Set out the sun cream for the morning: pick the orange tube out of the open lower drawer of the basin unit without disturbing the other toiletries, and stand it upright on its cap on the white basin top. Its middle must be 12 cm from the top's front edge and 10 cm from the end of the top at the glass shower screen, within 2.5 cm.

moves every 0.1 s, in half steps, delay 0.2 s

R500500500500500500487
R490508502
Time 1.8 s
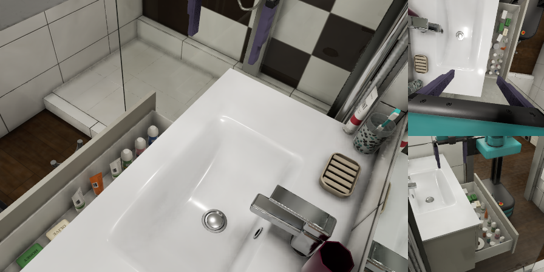C549 R525593390500600500416500554128e503533385

R472520507500500500474
R452536512
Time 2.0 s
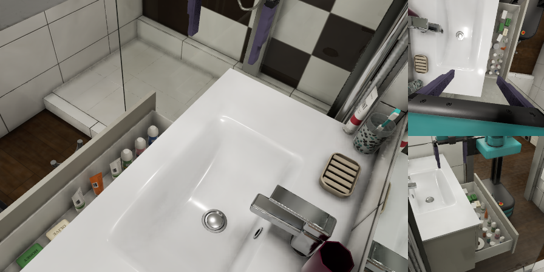C549 R525593390500600500416500554128e503533385

R432552516500500500475
R422566518
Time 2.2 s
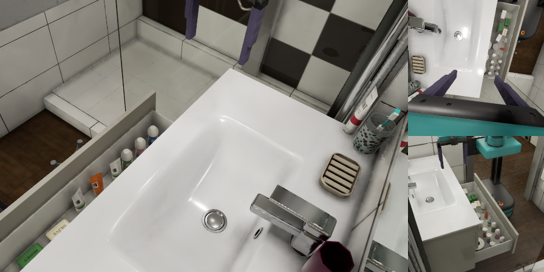C549 R521596391500600500416500554103e500535386

R420572519500500500486
R423576516
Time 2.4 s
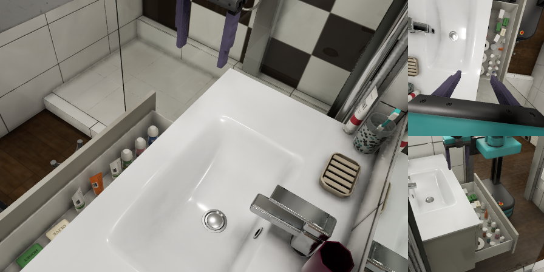C549 R513602393500600500416500554089e493541387

R426580515501504503487
R428582516503506504500
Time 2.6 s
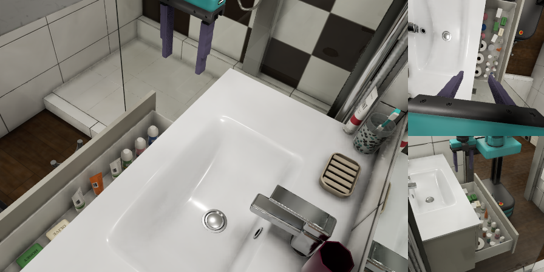C549 R504610395501600500416501554075e484548389

R430584515503508504487
R431586514503510504500
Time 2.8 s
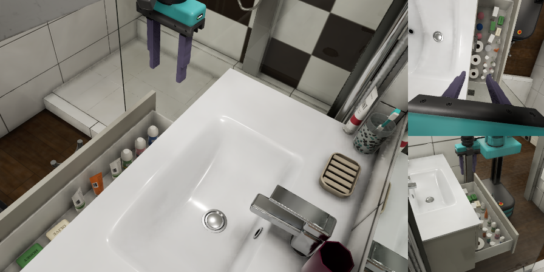C549 R496619397500600500417500556062e476556390

R436588514505512504486
R439590511505514504500
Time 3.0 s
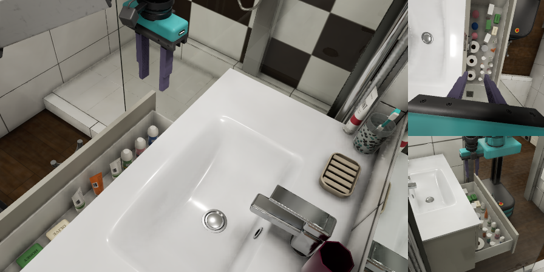C549 R489628398499600501419498559049e469564390

R442592510505514504500
R443594508505514504500
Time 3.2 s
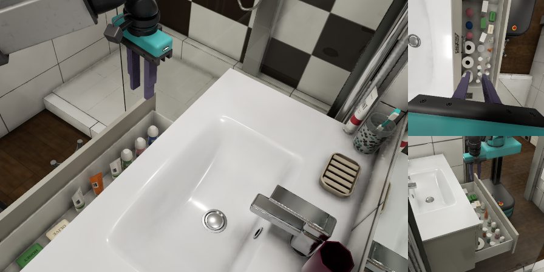C549 R482638399498600503422496562035e462573390

R445596509504514506500
R447596508504514506500
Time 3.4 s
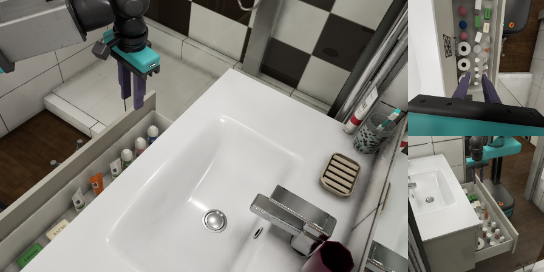C549 R476648400496600505425494566035e457582389

R451598505505514504500
R454598504505514504500
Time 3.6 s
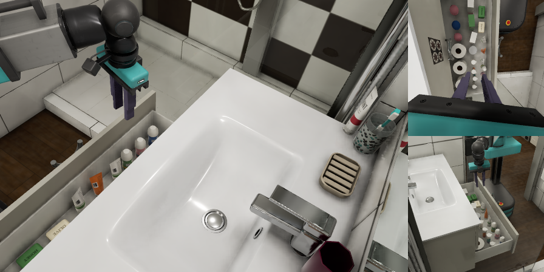C549 R470659401494600506429491570035e452591389

R456600503505514504500
R457600502503512504500
